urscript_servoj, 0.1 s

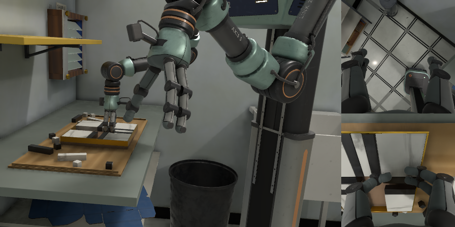R joints -13 34 93 34 -79 -57, 345 -425 58, 0 0 -100, 52 85 1, 25, tips 0 -21 129, 12 20 130, -12 20 130. L joints 16 -7 110 -17 -104 83, 545 243 290, 36 16 -92, 3 -99 -16, 126, tips 0 75 145, 12 -74 147, -12 -74 147. Torso joints 912. Base. Camera 783 674 410, -53 -82 -22, -85 53 6
servoj([-0.2343, 0.5979, 1.6294, 0.5937, -1.3810, -0.9872]) # right
rq_move(205) # right
set_thumb([0.000, -0.021, 0.129]) # right
set_index([0.012, 0.020, 0.130]) # right
set_middle([-0.012, 0.020, 0.130]) # right
servoj([0.2830, -0.1259, 1.9196, -0.2927, -1.8180, 1.4557]) # left
rq_move(0) # left
set_thumb([0.000, 0.075, 0.145]) # left
set_index([0.012, -0.074, 0.147]) # left
set_middle([-0.012, -0.074, 0.147]) # left
set_torso([0.912])
set_base([0.000, 0.000, 0.0000])

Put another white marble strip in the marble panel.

servoj([-0.0740, 0.4590, 1.5438, 0.4604, -1.4709, -1.0935]) # right
set_middle([-0.012, 0.021, 0.130]) # right
servoj([0.2827, -0.1261, 1.9204, -0.2925, -1.8183, 1.4555]) # left
set_base([0.000, 0.000, 0.0001])
